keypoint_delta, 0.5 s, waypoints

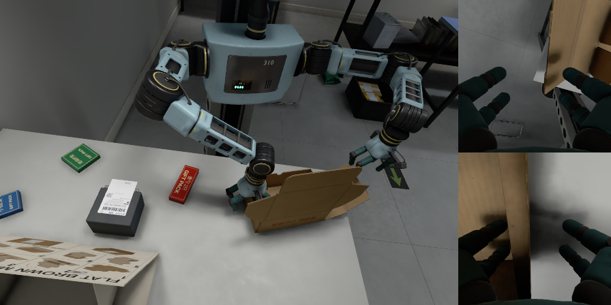R 136 750 444, -4 100 -1, -97 -5 -24, 63, tips 19 -40 123, 19 40 123, -19 40 124, -19 -41 124. L 518 638 538, -2 100 3, -97 -1 -24, 64, tips 18 40 123, 19 -40 123, -19 -40 123, -19 40 123. Base. Camera 770, 8 75 66, 99 -11 0

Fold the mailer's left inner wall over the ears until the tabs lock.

R500515500495501500504500502t500500500i500500500m500500500r500500500 L514550501489494505480503504t500500500i500500500m500500500r500500500 B500500500
